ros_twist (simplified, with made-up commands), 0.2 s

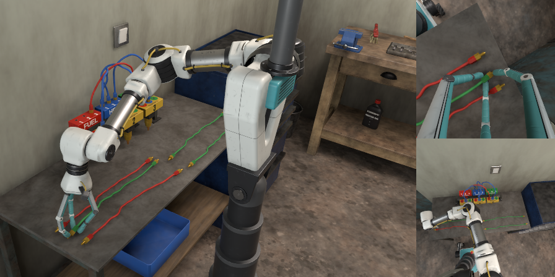R 435 253 14, 0 16 -99, 86 50 9, 23, tips 0 -13 200, 24 14 200, -12 7 199. Base. Camera -290 876 929, 38 -76 -53, -87 -49 8

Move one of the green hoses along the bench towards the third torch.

twist: {linear: {x: 0.001, y: -0.001, z: 0.008}, angular: {x: 0.65, y: 0.03, z: 0.00}}
gripper: {position: 0.021}
thumb: {thumb_x: 0.000, thumb_y: 0.000, thumb_z: 0.000}
index: {index_x: 0.000, index_y: 0.000, index_z: 0.000}
middle: {middle_x: 0.000, middle_y: 0.000, middle_z: 0.000}
cmd_vel: {linear: {x: 0.000, y: 0.000}, angular: {z: 0.00}}
